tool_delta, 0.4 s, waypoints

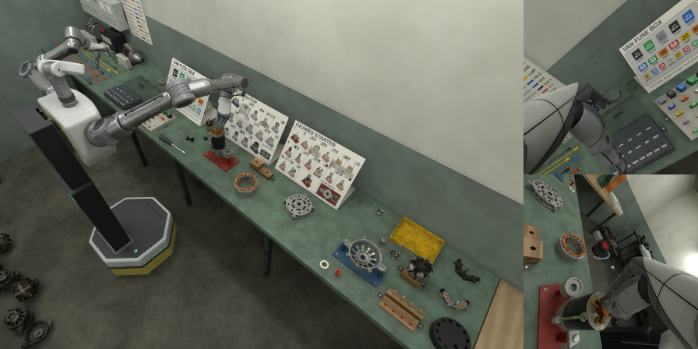R -199 1010 1212, -34 94 -7, 3 -6 -100, 0, tips 17 40 134, 18 60 135, 7 48 71, -11 45 64. L -954 949 1725, 0 100 0, -68 0 -74, 104, tips 9 10 133, 25 -112 135, 6 -113 135, -11 -113 131. Base. Camera 1254, 1 76 66, 100 -2 0

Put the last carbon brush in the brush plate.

R502499509500501499501t501507498i501494498m500500500r500500500 L499500500500500500500 B500500500
